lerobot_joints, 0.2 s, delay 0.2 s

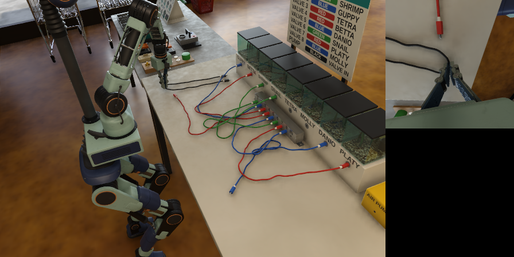R joints -14 34 44 112 -26 42 -40, 315 366 35, -4 10 -99, -93 -36 0, 3. Torso joints 272. Base. Camera 71 -1128 929, 19 75 -63, 94 -32 -10
{"j1.pos": -13.7, "j2.pos": 34.0, "j3.pos": 43.9, "j4.pos": 111.9, "j5.pos": -26.4, "j6.pos": 42.1, "j7.pos": -39.8, "grip.pos": 2, "t1.pos": 272.3, "forward.pos": 0.0, "left.pos": 0.0, "turn_left.pos": 0.0}

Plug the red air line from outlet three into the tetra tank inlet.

{"j1.pos": -18.5, "j2.pos": 30.3, "j3.pos": 45.2, "j4.pos": 116.2, "j5.pos": -24.9, "j6.pos": 40.4, "j7.pos": -33.5, "grip.pos": 0, "t1.pos": 272.3, "forward.pos": 0.0, "left.pos": -0.1, "turn_left.pos": 0.0}
